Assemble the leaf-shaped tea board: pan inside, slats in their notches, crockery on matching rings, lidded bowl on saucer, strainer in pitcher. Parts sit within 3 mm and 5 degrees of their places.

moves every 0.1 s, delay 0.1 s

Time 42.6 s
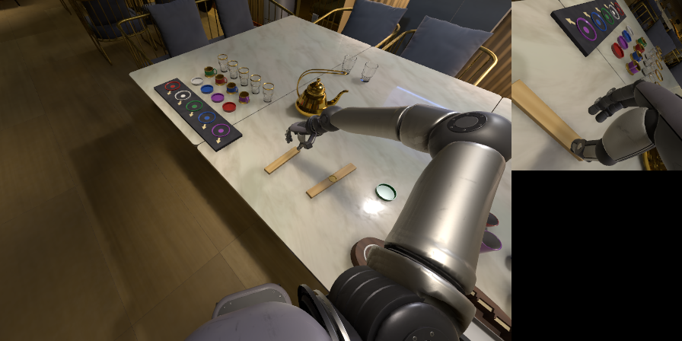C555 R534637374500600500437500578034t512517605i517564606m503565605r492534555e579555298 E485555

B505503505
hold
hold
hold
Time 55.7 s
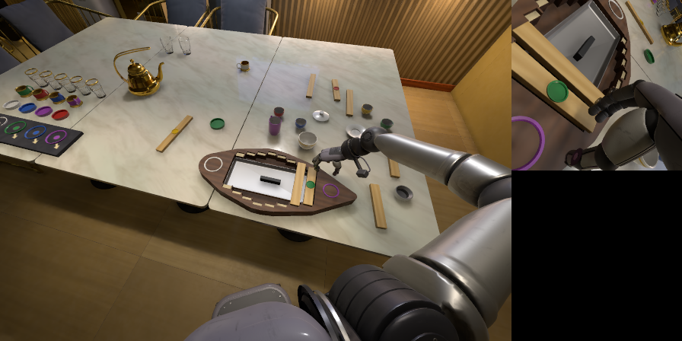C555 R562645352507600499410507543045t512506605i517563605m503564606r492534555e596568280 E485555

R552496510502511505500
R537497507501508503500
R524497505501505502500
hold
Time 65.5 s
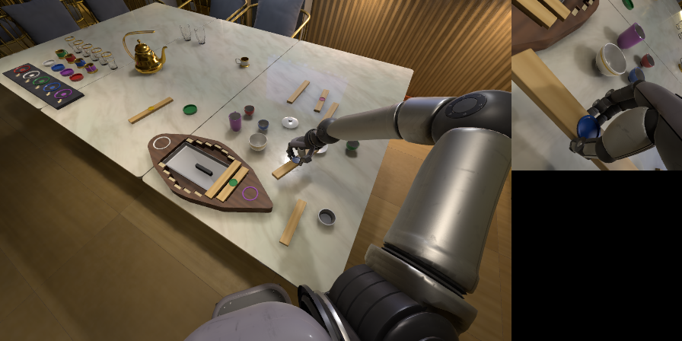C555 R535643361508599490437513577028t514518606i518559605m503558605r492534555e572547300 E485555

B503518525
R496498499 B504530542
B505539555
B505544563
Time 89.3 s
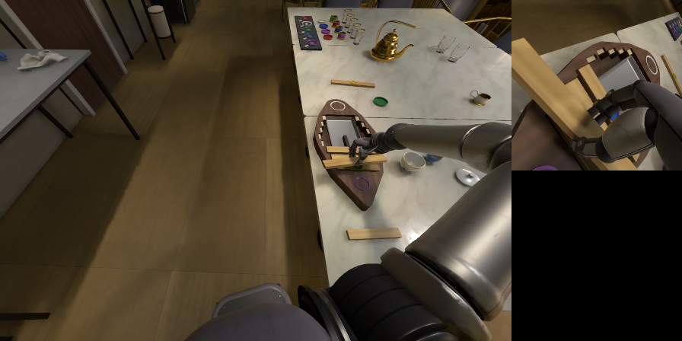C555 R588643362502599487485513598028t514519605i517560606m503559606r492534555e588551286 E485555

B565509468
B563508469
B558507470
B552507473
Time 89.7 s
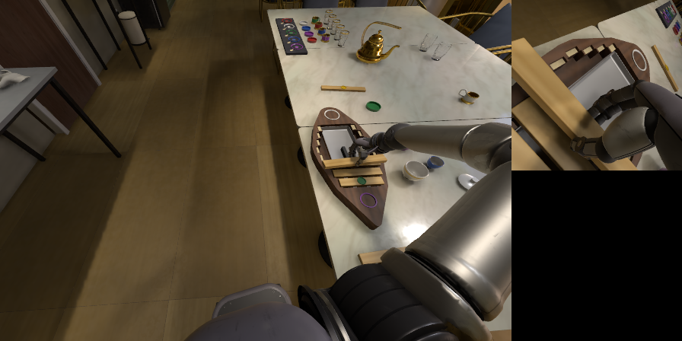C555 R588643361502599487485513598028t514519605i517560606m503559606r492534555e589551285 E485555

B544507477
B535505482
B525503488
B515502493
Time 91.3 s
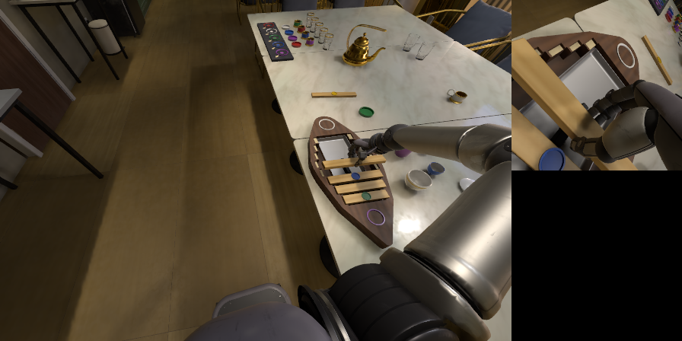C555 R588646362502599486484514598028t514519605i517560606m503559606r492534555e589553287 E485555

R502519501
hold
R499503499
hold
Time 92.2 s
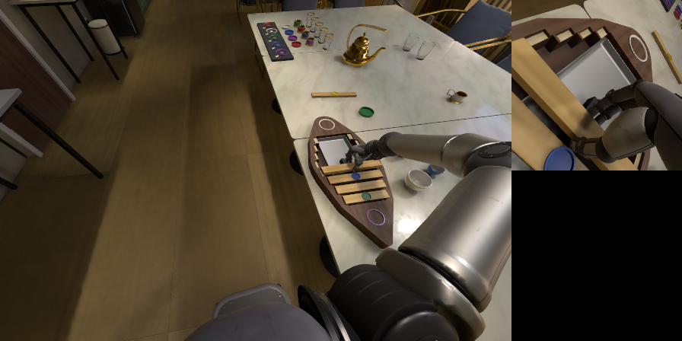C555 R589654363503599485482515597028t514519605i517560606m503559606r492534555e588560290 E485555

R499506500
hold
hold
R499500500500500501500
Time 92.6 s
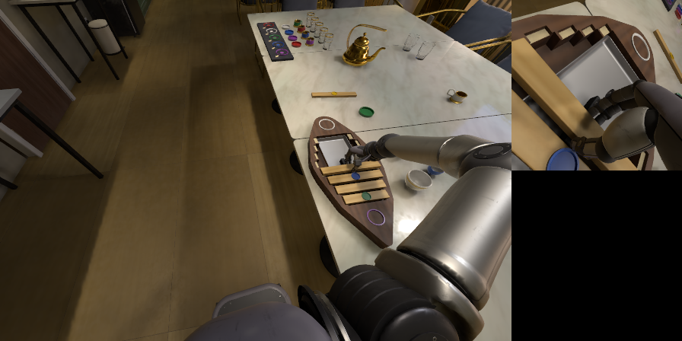C555 R589656363503599485482515597028t514519605i517560606m503559606r492534555e588561290 E485555

hold
hold
hold
Rt499496500i500505500m500505500
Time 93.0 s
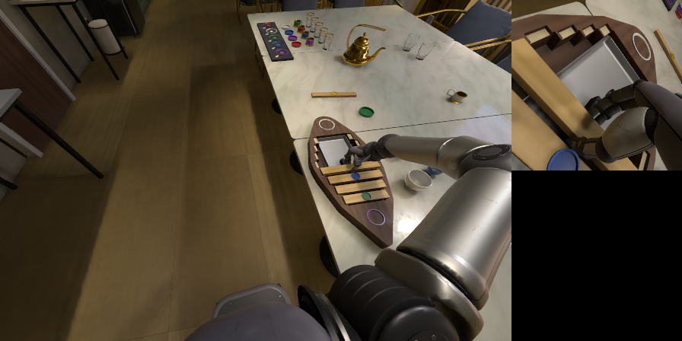C555 R589656363502599485482515597028t514519605i517560606m503559606r492534555e588562290 E485555

Rt498493499
Rt498491499i499506500
Rt498491499i500505500m500505500
Rt499492500i500502500m500503500
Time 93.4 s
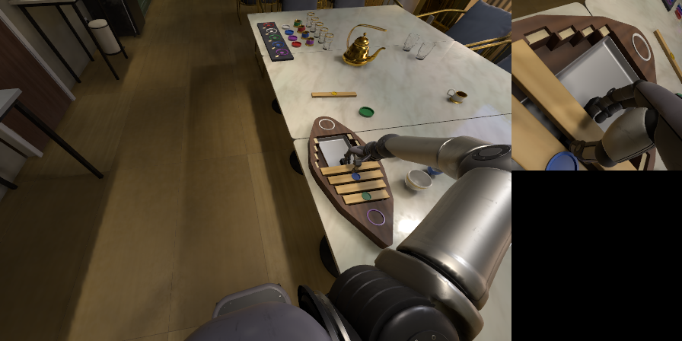C555 R589656363502599485482515597037t513515605i517565606m503564606r492534555e589562290 E485555

Rt499494500i501500500
Rt500498501i500499500
Rt501501502m500499500
Rt501502502i500499500
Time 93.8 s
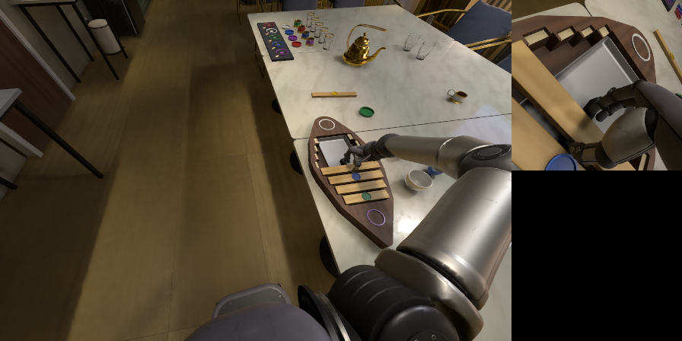C555 R589656363502599485482515597040t513514605i517566606m503566606r492534555e589562290 E485555

hold
hold
Rt500499500
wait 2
R499495500
R499489501
R497479502501499500500
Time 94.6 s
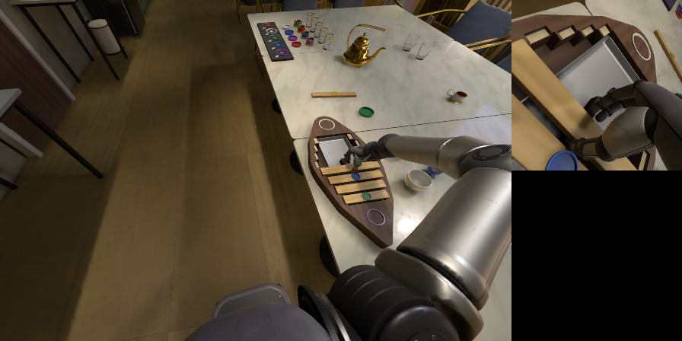C555 R589656363502599485482515597036t513517606i517565606m503566606r492534555e589562290 E485555

R493471503502498500500m500501500
R481471507506493501500i500501500
R470475512511489502500
R467483513512487503500m500500499
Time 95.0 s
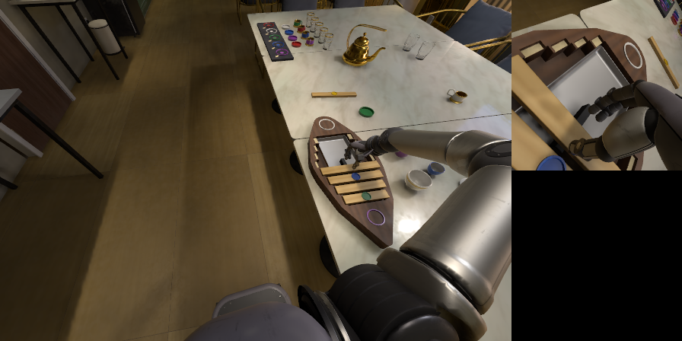C555 R587648365502599487480513597037t513516606i517565606m503566606r492534555e589558289 E485555

R472488512510489502500
R482493507506493501500
hold
hold
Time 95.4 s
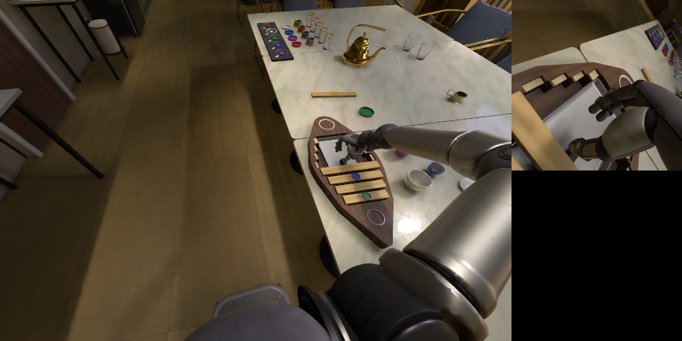C555 R579644369501600498468502595038t513516606i518566606m503566605r492534555e590558287 E485555

hold
hold
hold
B503500499
B510500497
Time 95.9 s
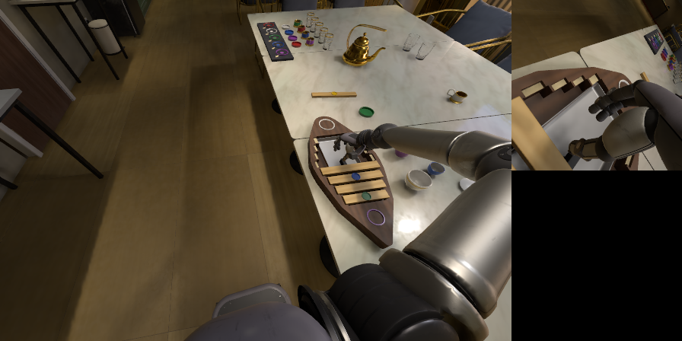C555 R578644369501600500467501594038t513516606i518566606m503566605r492534555e590558287 E485555

R499500500 B518500495
R498501502500500500500 B525499493
B531499491
B538499489
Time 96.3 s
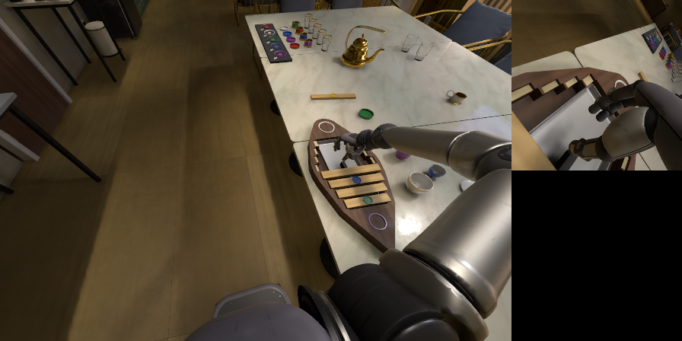C555 R578644369501600500467500594038t513516606i518566606m503566605r492534555e590558287 E485555

B544499488
B549499486
R499500501 B554499485
B559499483
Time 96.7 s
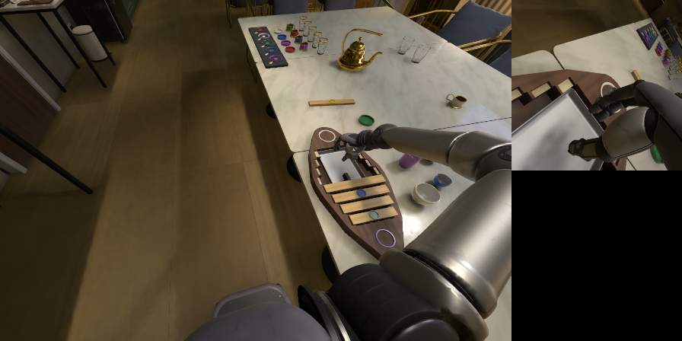C555 R578644369500600500467500594038t513516606i518566606m503566605r492534555e590558287 E485555

B563498482
B566498481
B568498481
B570498480
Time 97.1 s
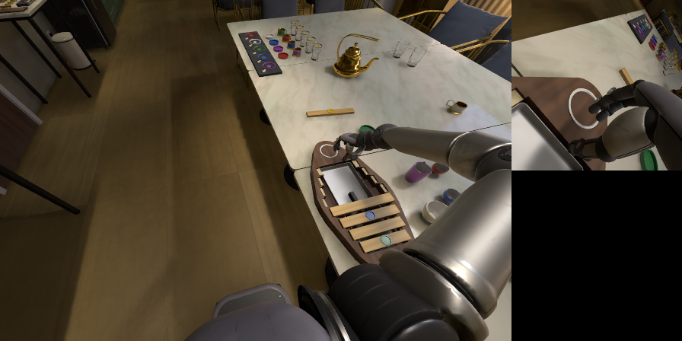C555 R578644369500600500467500594038t513516606i518566606m503566605r492534555e590558287 E485555

B572497480
B572497479
B572498479
B571498480
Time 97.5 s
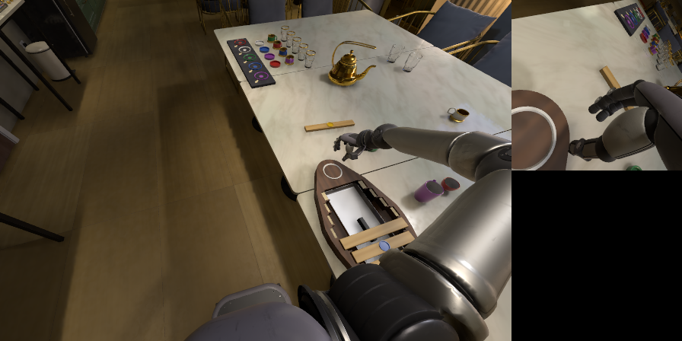C555 R578644369500600500467500594038t513516606i518566606m503566605r492534555e590558287 E485555

B569498481
B566498481
B564498482
B560498483
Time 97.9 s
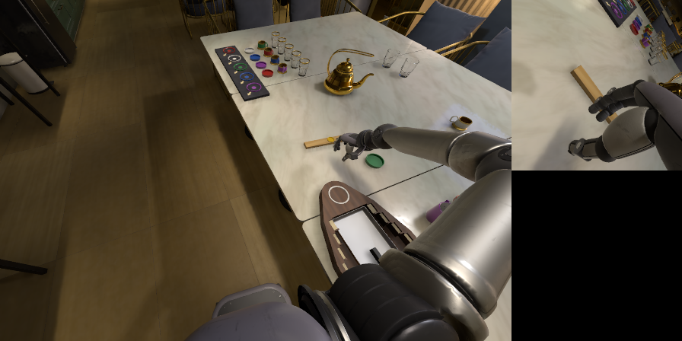C555 R578644369501600500467500594038t513516606i518566606m503566605r492534555e590558286 E485555

B555499484
B550499485
B545499487
B540499489
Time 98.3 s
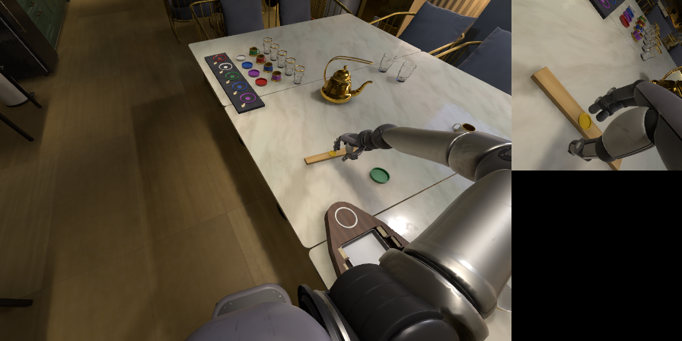C555 R578644369500600500467501594038t513516606i518566606m503566605r492534555e590558286 E485555

B533499491
B526499492
B519500494
B512500497
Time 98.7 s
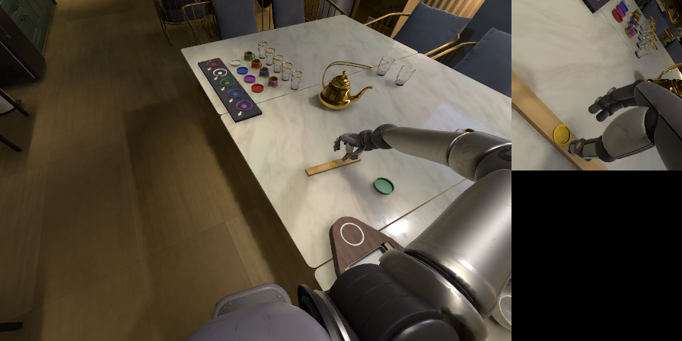C555 R578644369501600500467501594038t513516606i518566606m503566605r492534555e591558286 E485555

B505500499
hold
hold
R500506499t499495498i502502499m502502500
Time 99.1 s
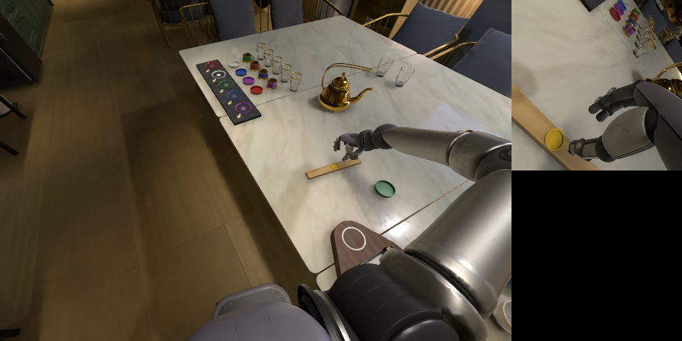C555 R578644369500600500467500594038t513516606i518566606m503566605r492534555e590558286 E485555

R500516501t499493498i502504499m502504500
R501527501
R501533501i501502500m501502500
R501532500t500499500
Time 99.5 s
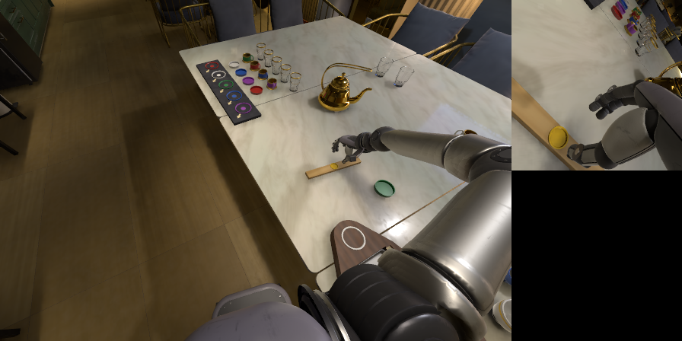C555 R578648370501600500467501594046t513510605i519569605m505569605r492534555e590561288 E485555

R500527500501500501500
R500517499
hold
hold
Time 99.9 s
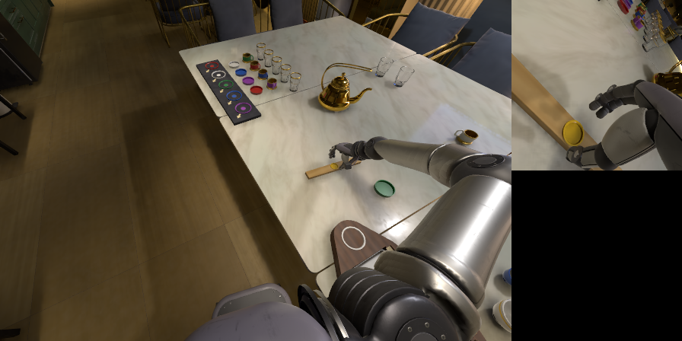C555 R578657370500600500467500594048t512509604i520569605m505570605r492534555e590568290 E485555

hold
hold
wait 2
R498506500
R498513501500501499500
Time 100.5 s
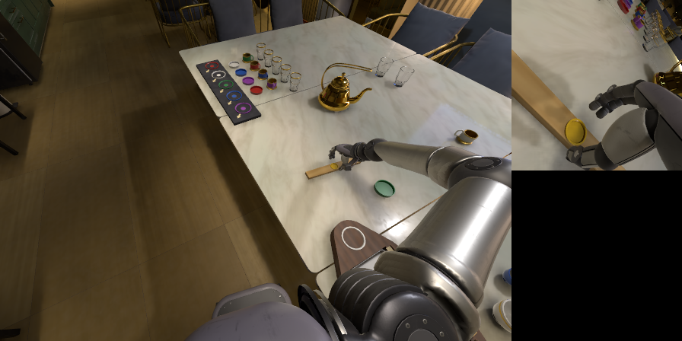C555 R578658370500600500467500594048t512509605i520569605m505570605r492534555e590569290 E485555

R498518501
R498517501
R499512500
hold
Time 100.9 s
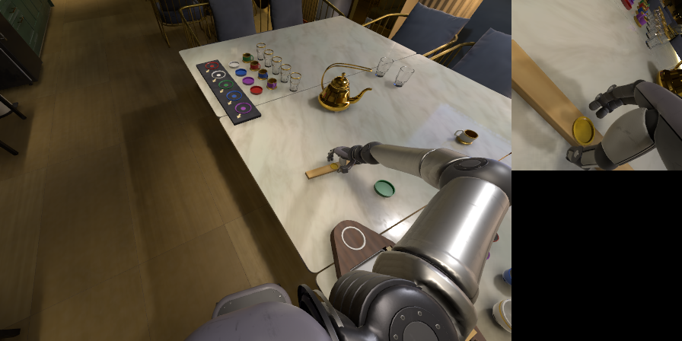C555 R578663370500600500467500595048t512509605i520569605m505570605r492534555e588572292 E485555

hold
hold
hold
Rt501506500i498495500m498495500
Rt502512500i498496501m498496501
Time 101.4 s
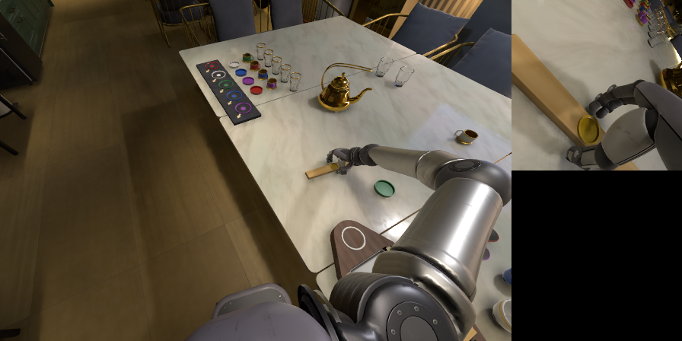C555 R578665370500600500467500595048t512509605i520569605m505570605r492534555e588573292 E485555

Ri499496501m498496501
Rt501507500i499496500m499496500
Rt500505500i500494500m500495500
Rt500503500i500494500m500495500
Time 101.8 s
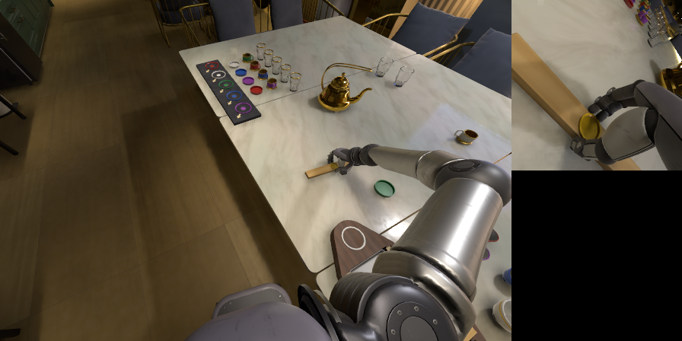C555 R578665370500600500467500595033t514519605i518565606m503565606r492534555e588573292 E485555

Rt500502500i500495500m500495500
Ri499493499m501494499
Rt500503499
Rt500503499
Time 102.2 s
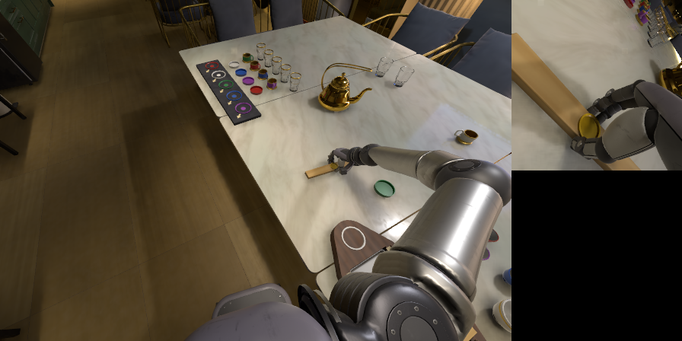C555 R578665370500600500467500595029t514519605i518560606m503561606r492534555e588573292 E485555

Rt499504499i500496499m500497499
Rt499506499
Rt499508498
hold
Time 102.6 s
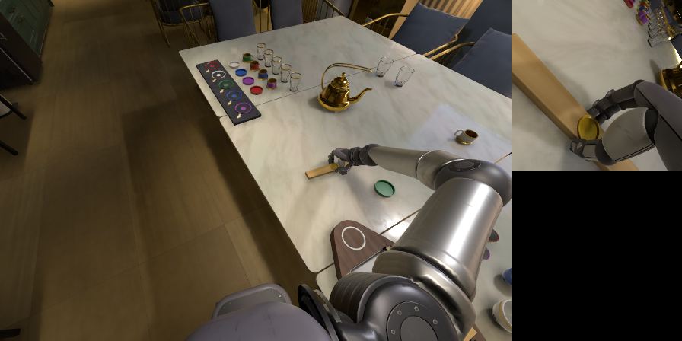C555 R578665370500600500467500595029t513517605i517559605m504559606r492534555e588573292 E485555

R499498499
R499491499
R499482499
R499467500
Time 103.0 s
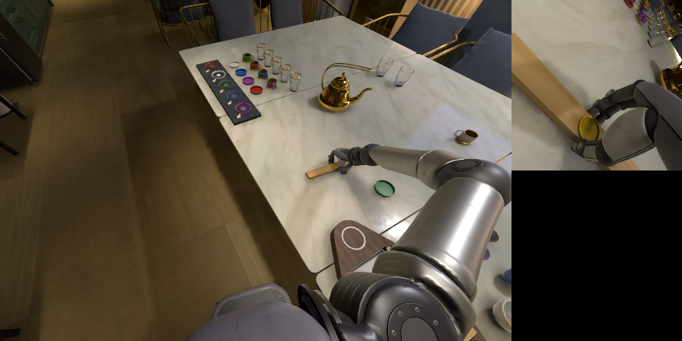C555 R578664370500600500467500595028t513518604i518559605m504559606r492534555e588573292 E485555

R498454498500499500500
R494443492499495499500
R489439482498489499500
R480450468496480498500
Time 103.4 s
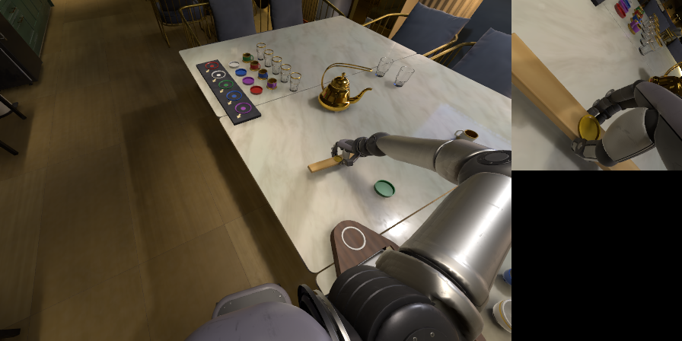C555 R577650369501600500465500594028t513518604i518559605m504559606r492534555e590564289 E485555

R473465457495473497500
R467478449494467496500
R465485447494465496500
R466489451495467496500e504486484
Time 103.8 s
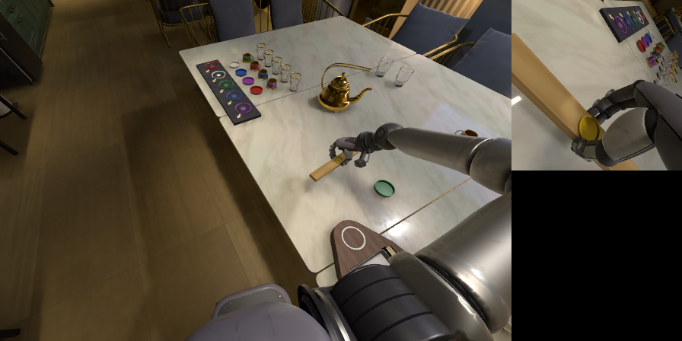C555 R569639356505600496440506580028t513518604i518559605m504559606r492534555e594556280 E485555

R471491457495471497500e498481491
R478493468496478497500e495481497
R485495477497485498500e495486499
R491497487e497492500
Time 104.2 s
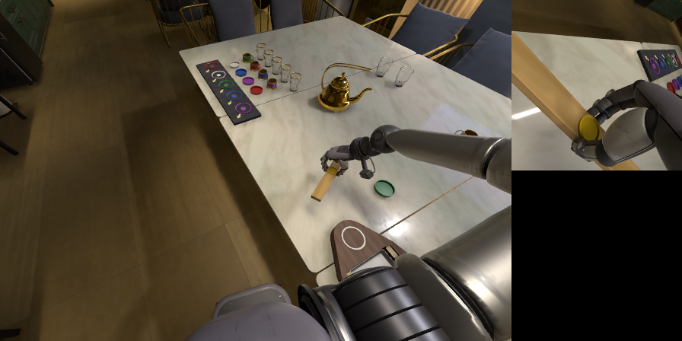C555 R561636344510599493420512558028t513518604i518559605m504559606r492534555e595551275 E485555

Re499496499
hold
hold
hold
hold
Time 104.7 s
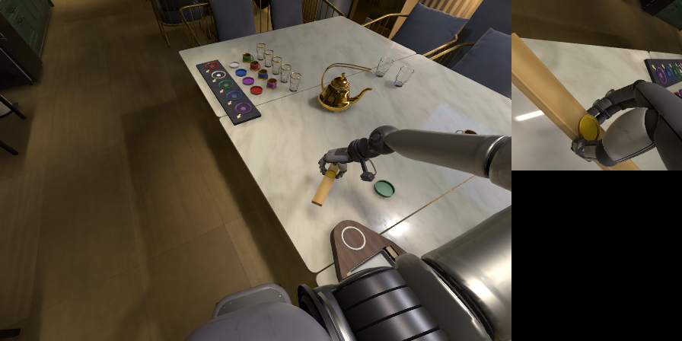C555 R560636341511599493417513554028t513518604i518559605m504559606r492534555e594548275 E485555

hold
hold
R499500501
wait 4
B498501497
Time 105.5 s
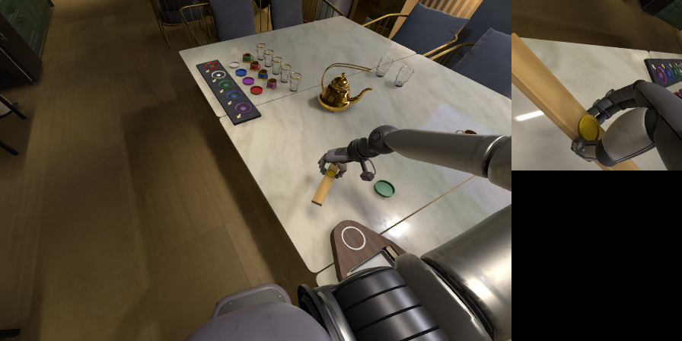C555 R560636342511599493417513554028t513518604i518559605m504559606r492534555e594549275 E485555

B492503487
B484506473
B475509458
B468512447
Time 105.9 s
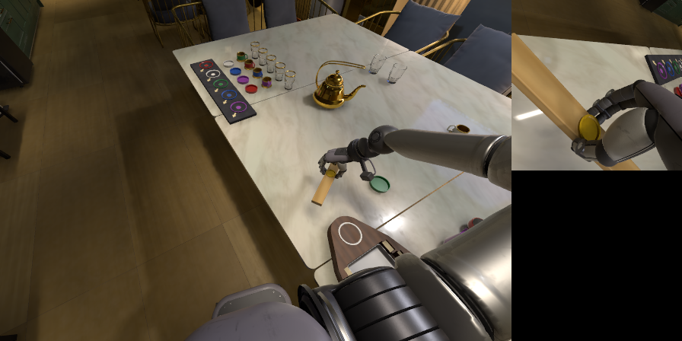C555 R560636341511599492417513554028t513518604i518559605m504560606r492534555e594548274 E485555

R499497497 B462514438
B458516431
B456517427
B457517427
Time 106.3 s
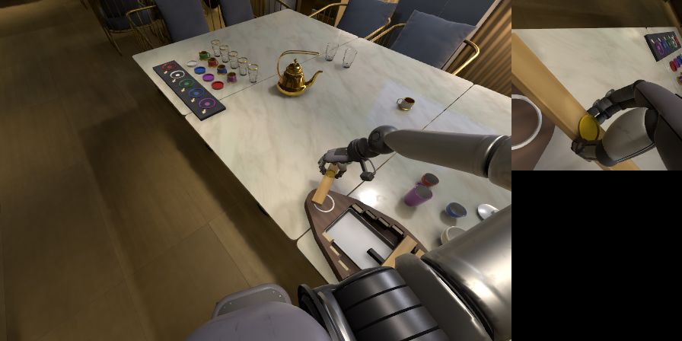C555 R559636341511599492417513554028t513518604i518559605m504560606r492534555e594548275 E485555

B459516431
B462515437
B467513445
B474510456
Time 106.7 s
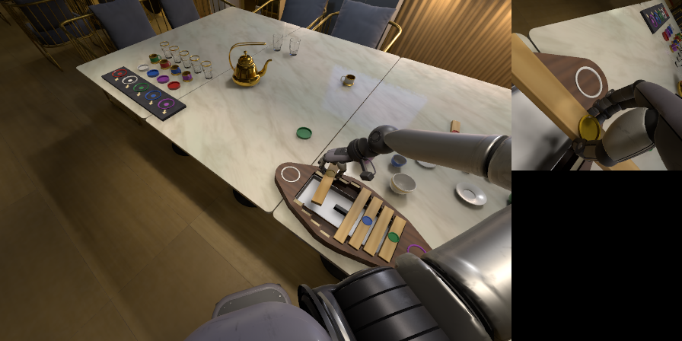C555 R559636342511599493417513554028t513518604i518559605m504560606r492534555e594549276 E485555

B482506469
B490503483
hold
hold
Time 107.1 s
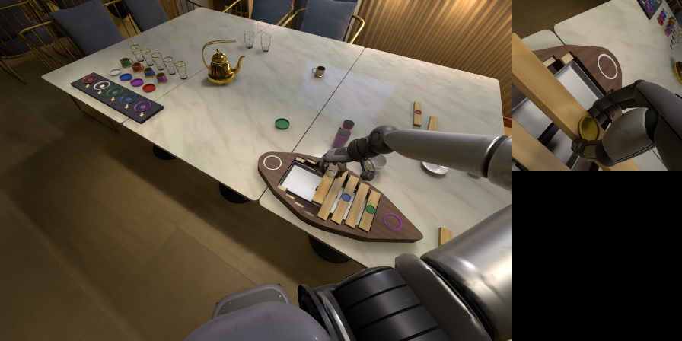C555 R559636342511599493417513554028t513518604i518559605m504560606r492534555e594549277 E485555

hold
hold
hold
hold
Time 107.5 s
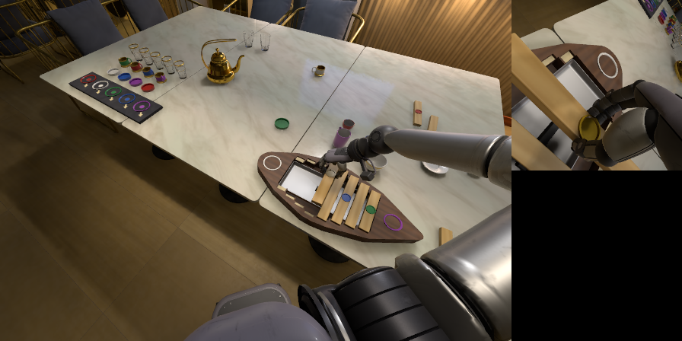C555 R559636342511599493417513554028t513518604i518559605m504560606r492534555e594549275 E485555

hold
R498511500e497501506
R497524499501501499500e496506512
R496537499502501499500e497514516
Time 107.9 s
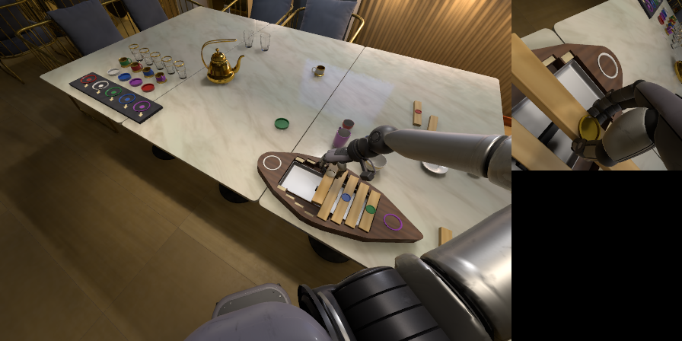C555 R559636342511599493417513554028t513518604i518559605m504560606r492534555e594549276 E485555

R496542499
R497538499
R499530499
R499518499
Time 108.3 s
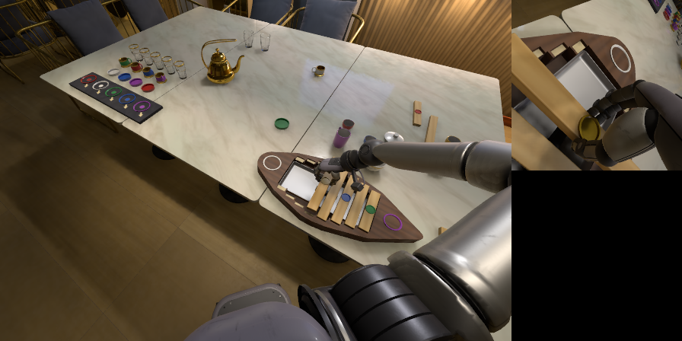C555 R558649341512599494417513555028t513518604i518559605m504560606r492534555e593554281 E485555

hold
hold
R499500500
hold
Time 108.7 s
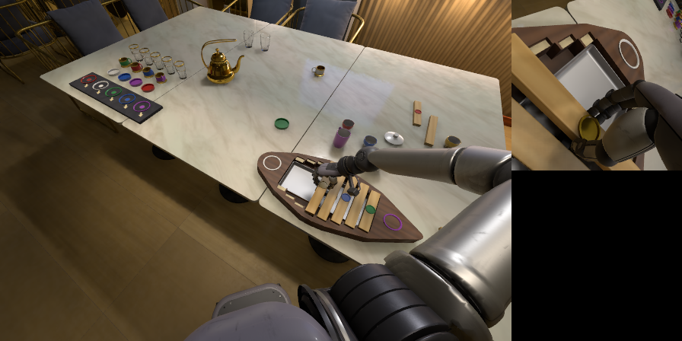C555 R558654341512599494417513555028t513518604i518559605m504560606r492534555e593557282 E485555

hold
R500502500
R499504500
R499506500
R498506500
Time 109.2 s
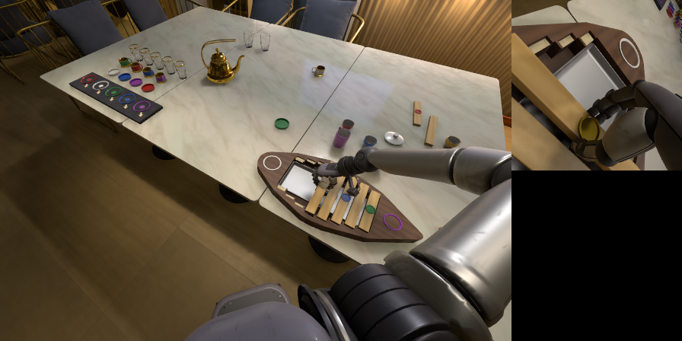C555 R558654342512599494417513555028t513518604i518559605m504560606r492534555e593557283 E485555

hold
hold
hold
hold
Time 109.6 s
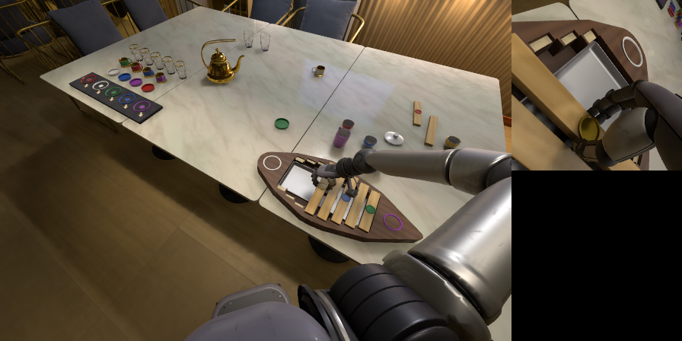C555 R558656342512599494417513555028t513518604i518559605m504559606r492534555e593559283 E485555

Rt499497500i500505500m500505500
Rt498495500
Rt498494500
Rt499495500i500504500m500505500
Ri500502500m500503500
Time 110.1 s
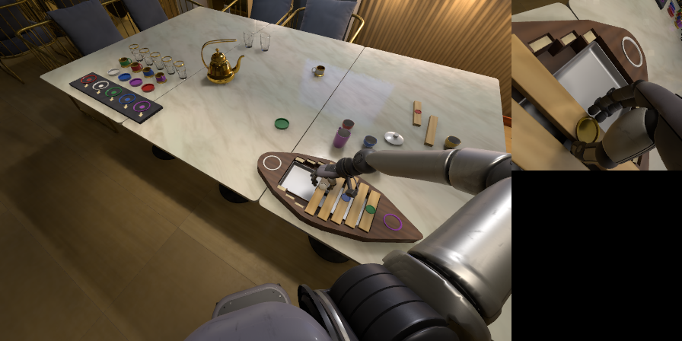C555 R558656342512599494417513555036t512515604i518564606m503564606r492534555e593559283 E485555

R500500499t500498500i500501500
Rt500499500
Rt501501500i500499500m500499500
Rt501502500
Rt502503501
hold
Rt502502501
Rt501501500
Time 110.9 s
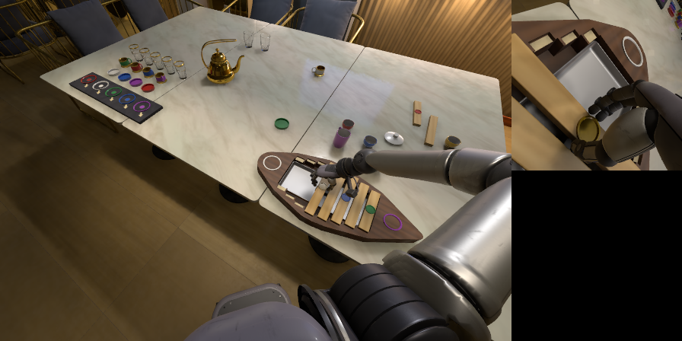C555 R558656342512599494417513555035t513517605i518564606m503566606r492534555e593559283 E485555

Rt501500499
R499499500t500496499
R498494500t500494499
R498488501500501500500
R500476504501503500500t500497499
R503467509501507500500t499501500
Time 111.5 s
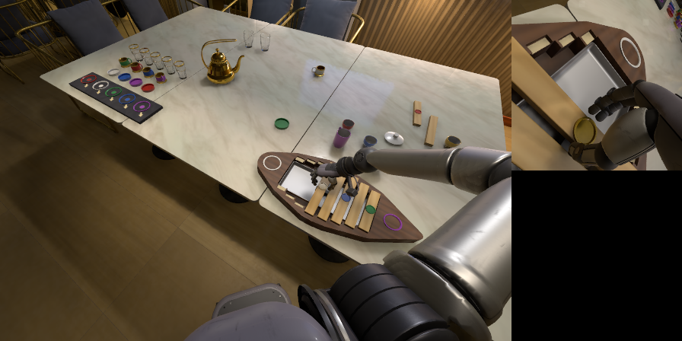C555 R558654342511599494418513555040t513512604i518564606m503566606r492534555e593558283 E485555

R510468521502516501500t499503501i500501500
R517475534503526503500t498503501m500501500
R523482543504533504500
R526485548505536504500
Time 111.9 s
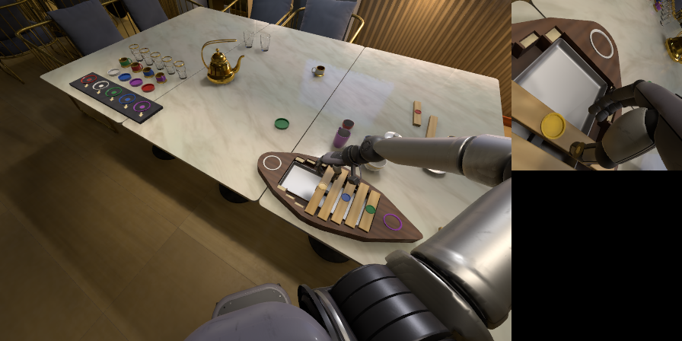C555 R562645349509599495429510570038t512515604i518565605m503566606r492534555e591552282 E485555

R526486549505537504500
R525486549505536503500
R522488543505533503500
R517490536505527502500
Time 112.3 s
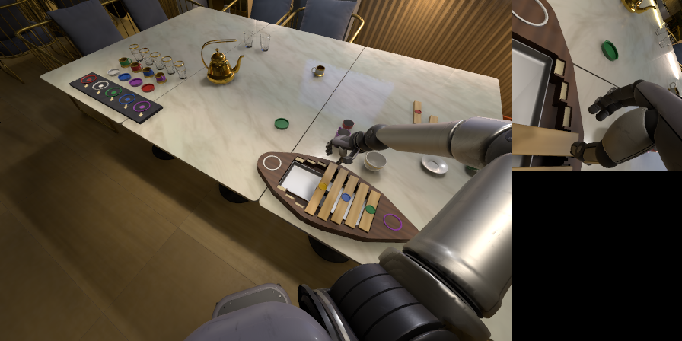C555 R570641365503600497462504592038t511515604i518565605m503567606r492534555e586549288 E485555

R512493525504520502500
R508495516502513501500
R504497508
hold
